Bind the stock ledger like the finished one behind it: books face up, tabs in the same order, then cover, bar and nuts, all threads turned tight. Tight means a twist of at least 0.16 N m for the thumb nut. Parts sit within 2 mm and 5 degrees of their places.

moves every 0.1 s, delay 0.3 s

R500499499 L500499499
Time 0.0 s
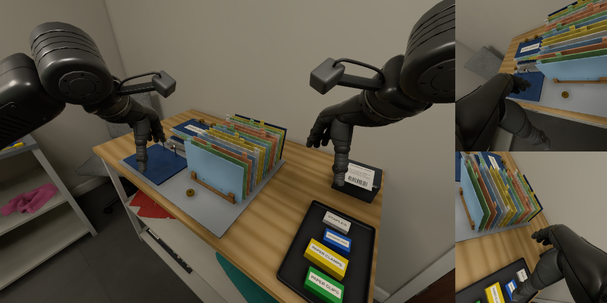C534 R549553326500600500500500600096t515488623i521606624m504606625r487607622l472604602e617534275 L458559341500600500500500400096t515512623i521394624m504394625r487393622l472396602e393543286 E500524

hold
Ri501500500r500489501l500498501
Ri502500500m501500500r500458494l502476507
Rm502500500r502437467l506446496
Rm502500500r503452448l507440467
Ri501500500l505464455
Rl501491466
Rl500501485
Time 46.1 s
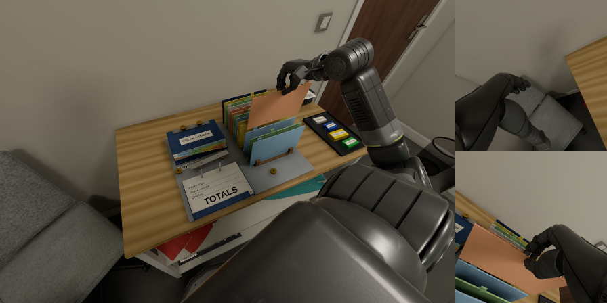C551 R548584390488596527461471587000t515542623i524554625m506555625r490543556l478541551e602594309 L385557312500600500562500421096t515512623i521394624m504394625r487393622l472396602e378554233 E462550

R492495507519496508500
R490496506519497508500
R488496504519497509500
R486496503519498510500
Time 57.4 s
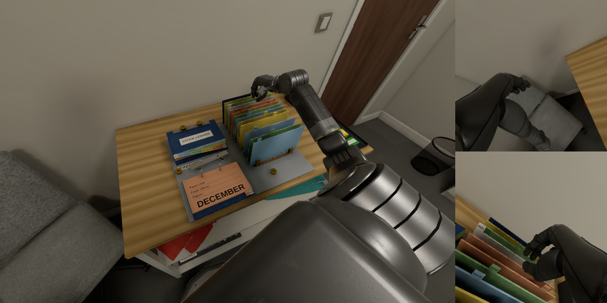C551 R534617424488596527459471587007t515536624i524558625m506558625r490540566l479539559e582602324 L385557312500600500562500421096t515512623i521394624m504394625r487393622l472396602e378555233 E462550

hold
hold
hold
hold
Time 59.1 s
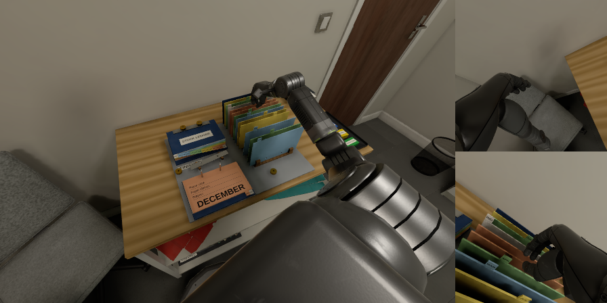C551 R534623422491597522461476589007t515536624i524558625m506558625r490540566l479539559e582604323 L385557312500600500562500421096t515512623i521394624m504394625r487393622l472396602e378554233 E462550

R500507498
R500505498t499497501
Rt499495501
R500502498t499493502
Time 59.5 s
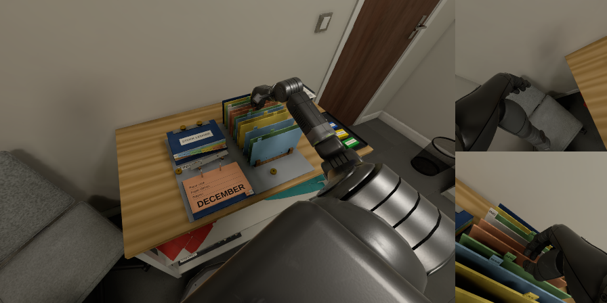C551 R534626422491597522461476589005t516538624i524558625m506558625r490540566l479539559e581605322 L385557312500600500562500421096t515512623i521394624m504394625r487393622l472396602e378555233 E462550

Rt499492502
Rt499492502
Rt500497501i500498500m500497500
Rt500502501i500495500m500495500
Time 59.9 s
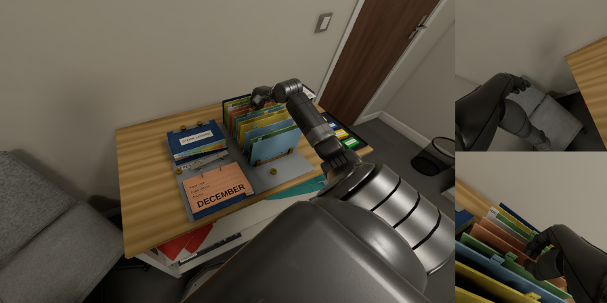C551 R534627422491597522461476589004t515540623i524558625m506558625r490540566l479539559e581605322 L385557312500600500562500421096t515512623i521394624m504394625r487393622l472396602e378555233 E462550

Rm500495500
Rt500497501m500500499
Rt501505498i499497499m500496498
Rt502513494i498494497m499493496r500500497l500500497
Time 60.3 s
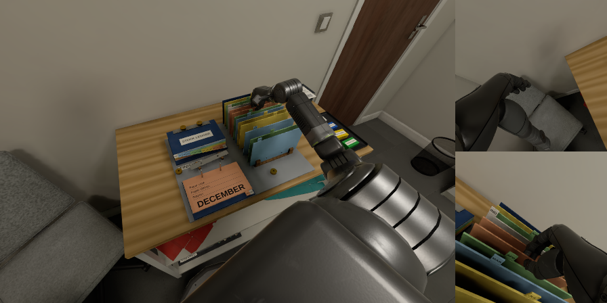C551 R534627422491597522461476589000t515541624i524556626m506556626r490540566l479539559e581605322 L385557312500600500562500421096t515512623i521394624m504394625r487393622l472396602e378555233 E462550

Rt502518492i498491496m499490495l501500497
R500500499r500500497
R500497500i498491496r500500497l501501498
R500489500l501501498
R500478500r500500497l500500498
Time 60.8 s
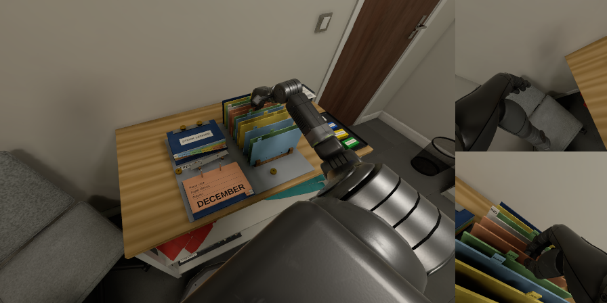C551 R534628422491597522461476589000t515542623i524555625m506555625r490540563l479539557e581605322 L385557312500600500562500421096t515512623i521394624m504394625r487393622l472396602e378554233 E462550

R500466499l500500498
R499460498r500501497l500500498
R500452498
R499444499l500501498
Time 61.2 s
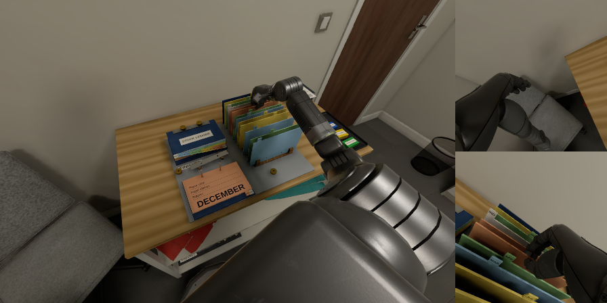C551 R534624422491597522461476589000t515542623i523555625m506555625r490540560l479540555e581604323 L385557312500600500562500421096t515512623i521394624m504394625r487393622l472396602e378554233 E462550

R500439499r499501498
R500439499
R500445500503499501500
R499454501506498503500
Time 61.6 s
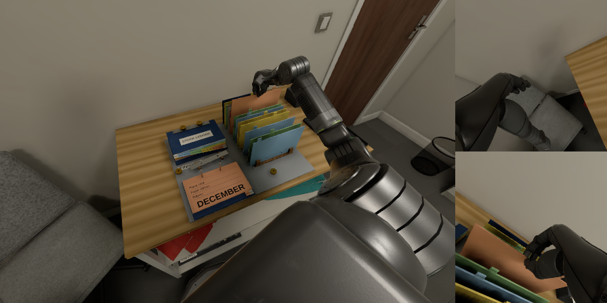C551 R534607422491597522461476589000t515542623i523555625m506555625r490541557l479540552e583597328 L385557312500600500562500421096t515512623i521394624m504394625r487393622l472396602e378554233 E462550

R499469503511497504500
R498482506516496506500
R497491506519495507500
R495493505520495508500
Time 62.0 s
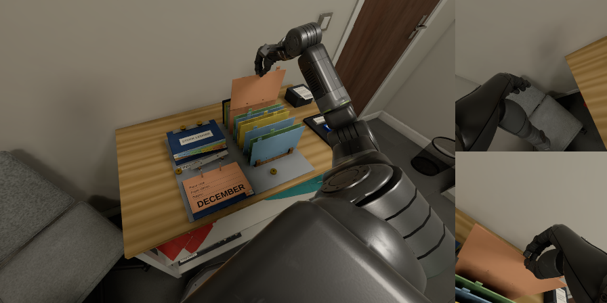C551 R533586423489596526460472587000t515542623i523555625m506555625r490542556l478541551e583588334 L385557312500600500562500421096t515512623i521394624m504394625r487393622l472396602e378555232 E462550

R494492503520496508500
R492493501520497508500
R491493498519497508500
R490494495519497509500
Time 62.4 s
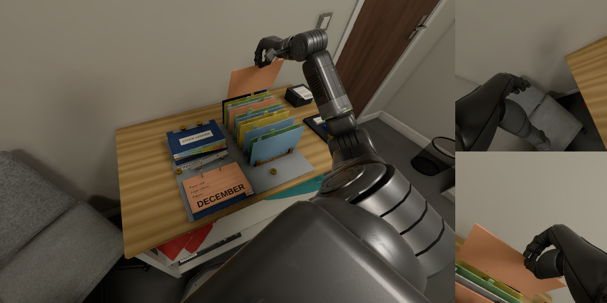C551 R531580427477584548459447574000t515542623i523555625m506555625r490542556l478541551e582597328 L385557312500600500562500421096t515512623i521394624m504394625r487393622l472396602e378555232 E462550

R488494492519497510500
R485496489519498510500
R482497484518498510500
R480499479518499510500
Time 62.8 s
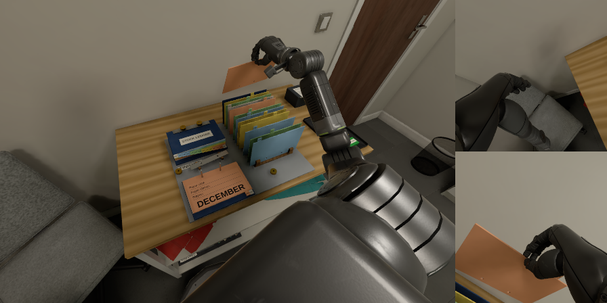C551 R528577427468569565463428558000t515543623i523555625m506555625r490542556l478541551e580604323 L385557312500600500562500421096t515512623i521394624m504394625r487393622l472396602e378554233 E462550

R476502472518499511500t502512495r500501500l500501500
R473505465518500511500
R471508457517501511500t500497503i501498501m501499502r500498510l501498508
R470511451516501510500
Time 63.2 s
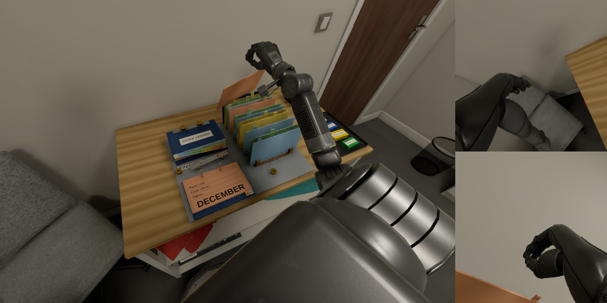C551 R520576422457542580474410534000t515546622i523553624m506552623r490542556l478541551e575616312 L385557312500600500562500421096t515512623i521394624m504394625r487393622l472396602e378555233 E462550

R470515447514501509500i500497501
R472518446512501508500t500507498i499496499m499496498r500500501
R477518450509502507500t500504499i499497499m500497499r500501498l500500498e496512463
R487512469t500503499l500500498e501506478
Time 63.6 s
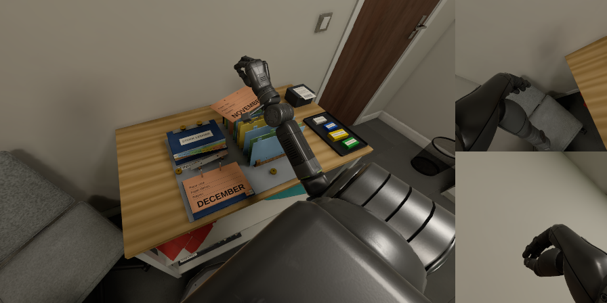C551 R510578408454520587487402515000t515543624i524553626m506552626r490540564l479539558e571624301 L385557312500600500562500421096t515512623i521394624m504394625r487393622l472396602e378554233 E462550

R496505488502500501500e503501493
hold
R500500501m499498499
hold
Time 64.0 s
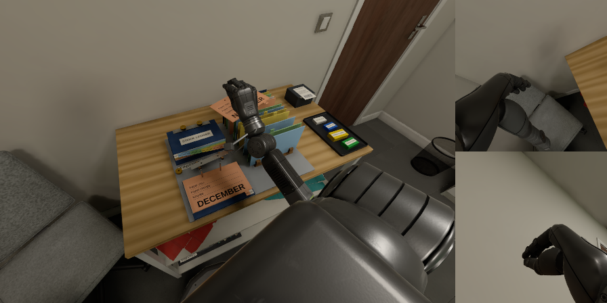C550 R502584390456504590496400503000t516543625i524552626m507551626r490541564l479539557e569629287 L385557312500600500562500421096t515512623i521394624m504394625r487393622l472396602e378554233 E462550

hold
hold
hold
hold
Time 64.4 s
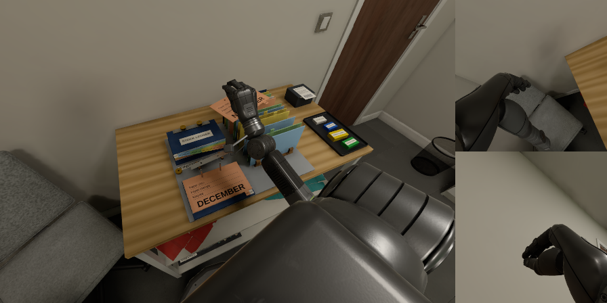C550 R502584390455504589495400502000t515543625i524552626m506551626r490541564l479539557e569629287 L385557312500600500562500421096t515512623i521394624m504394625r487393622l472396602e378554233 E462550

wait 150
R505501502497499498500
R511503506494497496500t500499499i500501499m500501499l500500501
R518507510491495494500t500492500i501509501m500508500r500500501l500500502
R522511513489494493500t500488500i501512501m500511500r500500502
R524516515487493491500i500508500m500510500
R524519515486493491500r500499501
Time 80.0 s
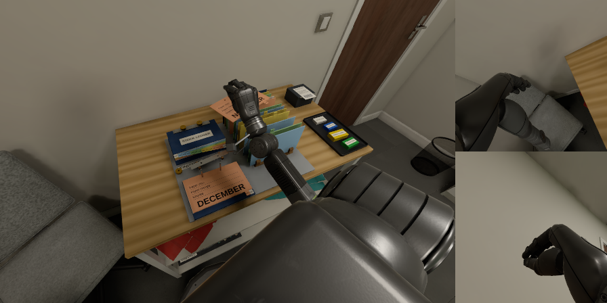C550 R504586392453510588492401508000t515542624i524553625m506552625r490541564l478539558e574627288 L385557312500600500562500421096t515512623i521394624m504394625r487393622l472396602e378554233 E462550

R523522514485493490500t500497500i499501499
R521524513485493490500
R517525512485492490500
R515526511485492491500
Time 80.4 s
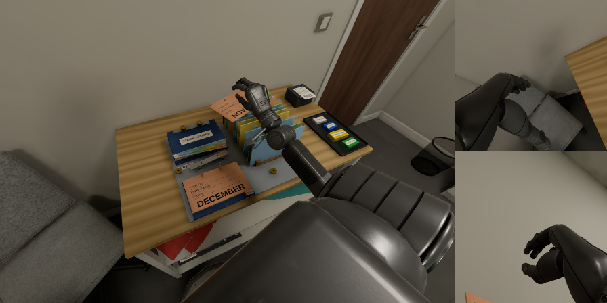C550 R512592396448528581481404521016t515532624i524563626m506563625r490541566l478539559e586619292 L385557312500600500562500421096t515512623i521394624m504394625r487393622l472396602e378554233 E462550

R511525509486493491500
R508523506488494492500
R505521503492496494500
R503518501496498497500
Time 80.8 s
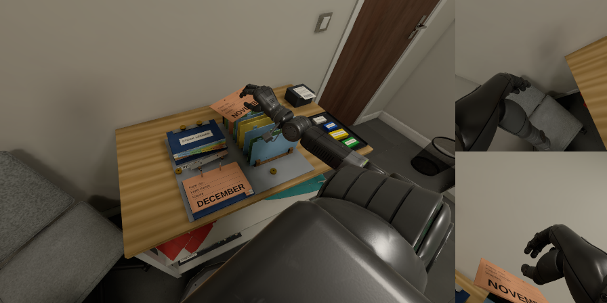C551 R520605401445553565464415539018t515530624i523563625m506564625r490540566l478539559e606592304 L385557312500600500562500421096t515512623i521394624m504394625r487393622l472396602e378554233 E462550

R501510500
hold
R499499499500500499500
hold
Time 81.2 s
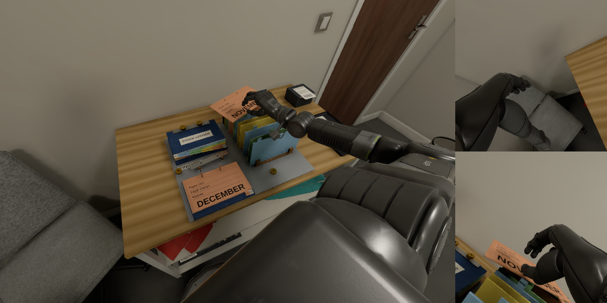C551 R522613403446563556457422545018t515530624i523563625m506564625r490540566l478539559e609582310 L385557312500600500562500421096t515512623i521394624m504394625r487393622l472396602e378554233 E462550

hold
hold
R498504498
R497510498
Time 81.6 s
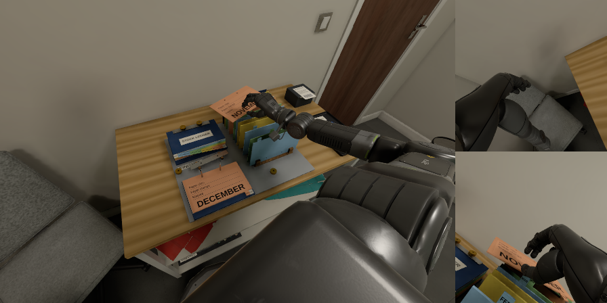C551 R522614403446563556456422545018t515530624i523563625m506564625r490540566l478539559e608582310 L385557312500600500562500421096t515512623i521394624m504394625r487393622l472396602e378554233 E462550

R496512498
R497510498
R497509499500499500500
R498507499
R499503500
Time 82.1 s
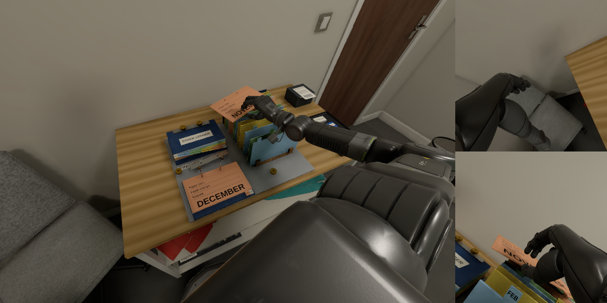C551 R521617403446563556456422545018t515530624i523563625m506564625r490540566l478539559e607584310 L385557312500600500562500421096t515512623i521394624m504394625r487393622l472396602e378554233 E462550

hold
hold
hold
R498499500
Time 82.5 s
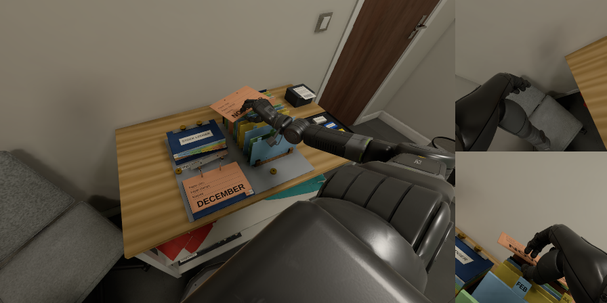C551 R520621402446563556456422545018t515530624i523563625m506564625r490540566l478539559e607585311 L385557312500600500562500421096t515512623i521394624m504394625r487393622l472396602e378554233 E462550

R496499502
R495499503
R495499504
R496499504
R496498503
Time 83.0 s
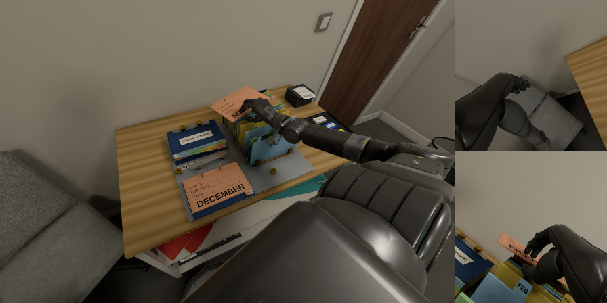C551 R519621403446563555456422545018t515530624i523563625m506564625r490540566l478539559e606585312 L385557312500600500562500421096t515512623i521394624m504394625r487393622l472396602e378554233 E462550

hold
hold
hold
Rt500505500i500495500m500495500
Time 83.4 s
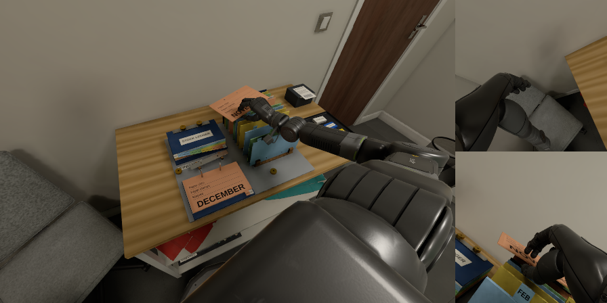C551 R518621405446563555456422545018t515530624i523563625m506564625r490540566l478539559e605586313 L385557312500600500562500421096t515512623i521394624m504394625r487393622l472396602e378554233 E462550

hold
Rt500505500i500495500m500495500
Rt500505500i500495500m500495500
Rt500505500i500495500m500495500
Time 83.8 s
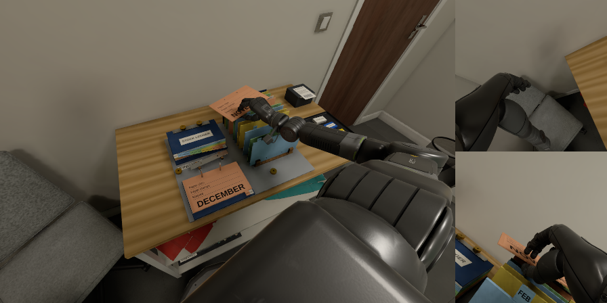C551 R518621405446563555456422545011t515534625i524560625m506560625r490540566l478539559e605586313 L385557312500600500562500421096t515512623i521394624m504394625r487393622l472396602e378554233 E462550

Rt499500500i500494500m500500499
Rt500509496i499497498m500496497
Rt502519493i498493497m500492496r500500497l501500498
Rt503525489i498491495m499490495
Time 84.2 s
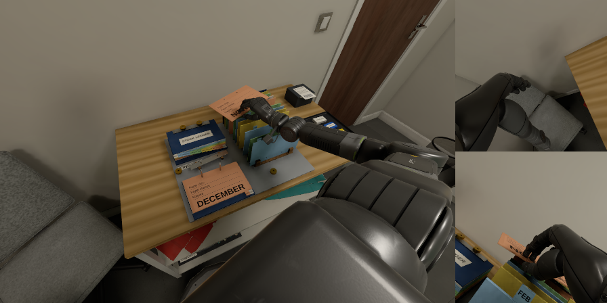C551 R518621405446563556456422545006t515535625i524556626m506557626r490540566l478539559e605586313 L385557312500600500562500421096t515512623i521394624m504394625r487393622l472396602e378554233 E462550

Rt502524491r500500497l501501497
Rt502522491m499489495r500500497
Rl501500498
Rt503522491r500500497l500500498
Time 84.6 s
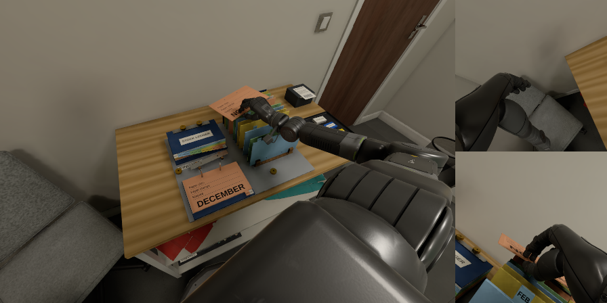C551 R518620405445562556456422544003t515537624i524554625m506556625r490540563l479539557e604586313 L385557312500600500562500421096t515512623i521394624m504394625r487393622l472396602e378554233 E462550

hold
Rr500501497l500500498
hold
R499499500500500500500i498492497r500501498l500501498
